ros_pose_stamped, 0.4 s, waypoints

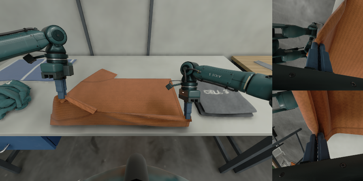R 433 -229 895, -59 1 -81, 81 0 -59, 4. L 438 283 1021, -44 4 -90, 90 0 -44, 3. Base. Head 0 42. Camera 113 0 1338, 74 0 -67, 0 -100 0
right_pose: {position: {x: 0.4333, y: -0.2294, z: 0.8949}, orientation: {x: -0.673, y: -0.672, z: 0.216, w: 0.221}}
right_gripper: {position: 0.0037}
left_pose: {position: {x: 0.4380, y: 0.2825, z: 1.0207}, orientation: {x: -0.692, y: -0.685, z: 0.149, w: 0.173}}
left_gripper: {position: 0.0031}
base: {forward: 0.0000, left: 0.0000, turn_left: 0.000}
head: {pan: 0.001, tilt: 0.734}

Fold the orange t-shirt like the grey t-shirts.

right_pose: {position: {x: 0.4322, y: -0.2302, z: 0.8939}, orientation: {x: -0.673, y: -0.672, z: 0.216, w: 0.221}}
right_gripper: {position: 0.0011}
left_pose: {position: {x: 0.4380, y: 0.2826, z: 1.0206}, orientation: {x: -0.692, y: -0.685, z: 0.149, w: 0.174}}
left_gripper: {position: 0.0010}
base: {forward: 0.0000, left: 0.0001, turn_left: 0.000}
head: {pan: 0.001, tilt: 0.735}
